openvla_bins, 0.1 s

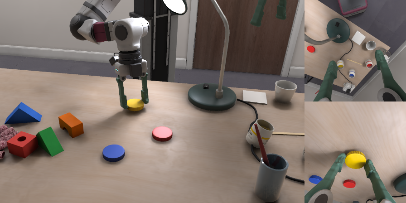R -54 -3 987, 8 94 34, 89 -22 39, 52. L 326 -233 910, -2 86 51, 80 -29 52, 100. Camera 533, 2 -86 -51

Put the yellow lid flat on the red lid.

135 125 115 128 128 128 107 128 128 128 128 128 128 255
